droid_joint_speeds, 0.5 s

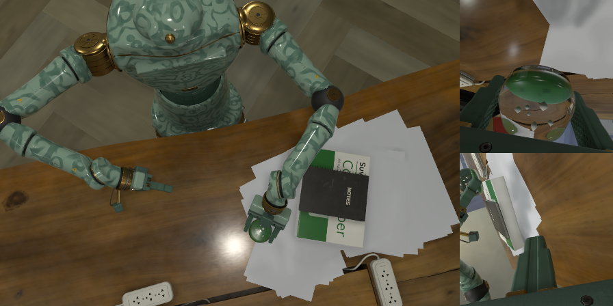R joints 127 61 -122 120 -56 20 -138, 537 -120 128, 31 80 -50, -18 -47 -86, 0. L joints 102 34 -78 82 -123 69 -6, 723 124 127, 52 -37 -77, 59 81 1, 69. Torso joints 172. Camera 728 39 1286, -22 4 -97, 21 98 0

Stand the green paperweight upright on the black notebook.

[0.00, 0.00, 0.00, 0.00, 0.00, 0.00, 0.00, 0.99, -0.08, 0.59, 0.09, 0.28, 0.20, 0.00, -0.25, 0.46, 0.000]
